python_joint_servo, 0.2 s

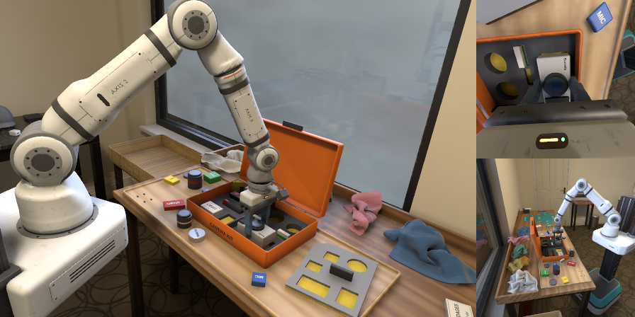R joints 48 44 110 0 26 -113, 397 -368 82, 0 0 -100, -91 41 0, 58. Torso joints 573. Camera -399 -601 645, 86 33 -39, 37 -93 5
arm.servo_j([0.830, 0.771, 1.926, 0.003, 0.445, -1.980])
arm.gripper.move(0.058)
torso.move(0.573)

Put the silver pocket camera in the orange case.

arm.servo_j([0.828, 0.780, 1.926, 0.003, 0.437, -1.978])
arm.gripper.move(0.048)
